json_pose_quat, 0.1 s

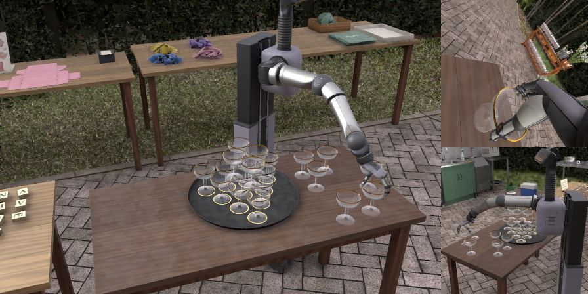R 665 -337 108, 0 0 -100, 100 -5 0, 81, tips 13 -9 104, 18 86 105, 3 85 105, -11 85 102. Base. Camera 1043 -1778 1055, -54 69 -48, 80 61 -3
{"arm": {"position": [0.665, -0.337, 0.108], "rotation": [0.000, 0.724, 0.690, -0.002], "gripper": 0.081, "thumb": [0.013, -0.009, 0.104], "index": [0.018, 0.086, 0.105], "middle": [0.003, 0.085, 0.105], "ring": [-0.011, 0.085, 0.102]}, "base": [0.000, 0.000, 0.000]}

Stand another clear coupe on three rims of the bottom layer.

{"arm": {"position": [0.665, -0.337, 0.120], "rotation": [0.001, 0.724, 0.690, -0.002], "gripper": 0.067, "thumb": [0.012, 0.025, 0.106], "index": [0.017, 0.069, 0.108], "middle": [0.004, 0.071, 0.105], "ring": [-0.010, 0.080, 0.103]}}
